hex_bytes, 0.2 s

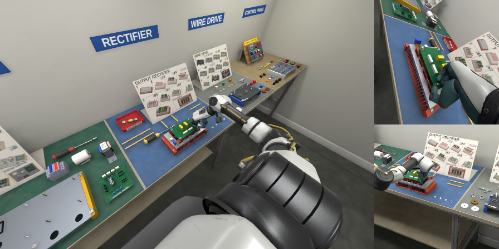R 58 621 539, -8 100 0, -99 -8 11, 7, tips 20 31 107, 18 62 108, 7 43 74, -10 40 66, -21 39 60. Base. Head -40 48. Camera 699, 0 74 67, 100 0 0

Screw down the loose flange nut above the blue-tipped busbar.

7FA7FE804800800800FFF8337DF80F7FF7EA7F8800800800800800800800800800800800800800800
